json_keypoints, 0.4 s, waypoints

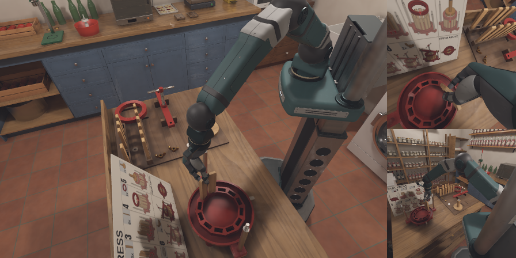R 405 517 163, -48 35 -80, 72 -36 -59, 4, tips 15 34 125, 16 63 125, 7 45 64. Base. Camera 330 876 774, 18 -68 -71, -98 -21 -5
{"arm": {"points": [462.9, 474.5, 259.1, 396.0, 520.9, 170.0, 413.7, 512.2, 155.6], "thumb": [15.3, 34.2, 125.2], "index": [15.6, 62.7, 125.4], "middle": [6.9, 44.7, 64.2]}, "base": [0.0, 0.0, 0.000]}

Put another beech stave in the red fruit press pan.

{"arm": {"points": [461.7, 475.5, 258.8, 392.4, 523.0, 171.6, 415.3, 511.7, 153.0], "thumb": [15.2, 28.6, 125.7], "index": [15.5, 69.0, 125.7], "middle": [6.8, 44.8, 64.2]}}
